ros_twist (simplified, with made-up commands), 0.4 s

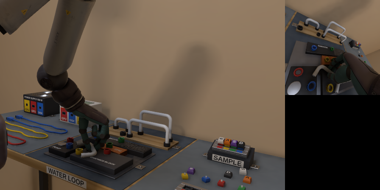R 428 111 38, 0 0 -100, 96 -27 0, 7, tips 15 33 125, 24 56 125, 6 54 126, -10 41 58, -22 41 53. Camera 20 -558 328, 65 74 -17, 75 -66 4

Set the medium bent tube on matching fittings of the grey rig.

twist: {linear: {x: 0.001, y: -0.001, z: 0.050}, angular: {x: 0.00, y: 0.00, z: 0.00}}
gripper: {position: 0.000}
thumb: {thumb_x: 0.000, thumb_y: 0.000, thumb_z: 0.000}
index: {index_x: 0.000, index_y: 0.000, index_z: 0.000}
middle: {middle_x: 0.000, middle_y: 0.000, middle_z: 0.000}
ring: {ring_x: 0.000, ring_y: 0.000, ring_z: 0.000}
little: {little_x: 0.000, little_y: 0.000, little_z: 0.000}
